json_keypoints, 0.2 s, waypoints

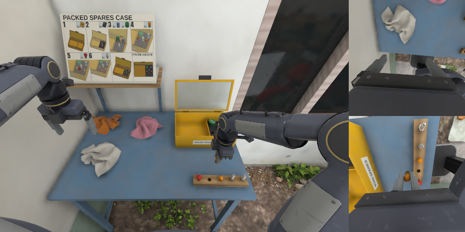R 422 -193 127, 0 1 -100, -100 -1 0, 18. L 411 345 313, 0 0 -100, 1 -100 0, 110. Base. Head 0 41. Camera 56 1 697, 75 0 -66, 0 -100 0
{"right": {"points": [421.7, -194.2, 247.1, 440.6, -193.0, 127.1, 402.9, -193.5, 127.1]}, "left": {"points": [410.9, 344.7, 433.0, 411.3, 279.6, 313.1, 410.2, 409.6, 313.0]}, "base": [0.0, 0.0, 0.000], "head": [0.001, 0.722]}

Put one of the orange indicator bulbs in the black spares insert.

{"right": {"points": [453.3, -211.1, 252.3, 470.3, -210.2, 132.4, 436.4, -210.7, 132.3]}, "base": [0.0, -0.1, 0.000]}
